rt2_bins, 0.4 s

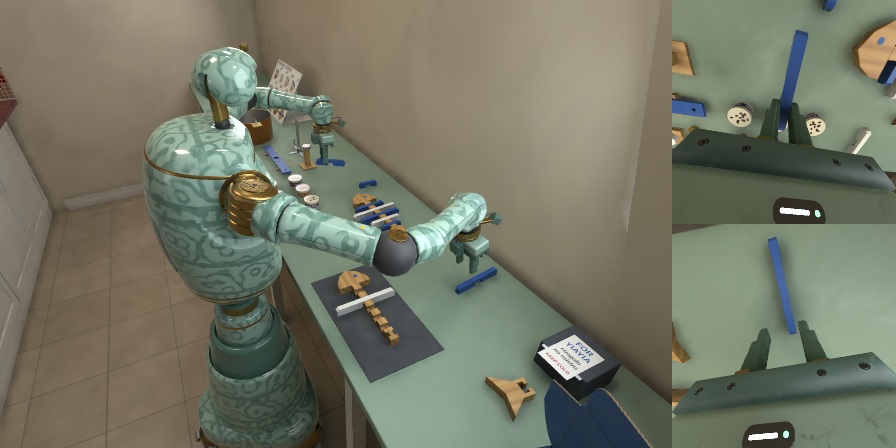R 595 -349 95, 23 4 -97, 11 -99 -2, 40. L 466 361 140, 0 1 -100, -7 -100 -1, 13. Base. Camera -59 -975 829, 32 75 -57, 91 -41 -3

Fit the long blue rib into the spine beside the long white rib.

0 141 126 121 127 126 129 161 128 128 128 128 128 128 255 128 128 128
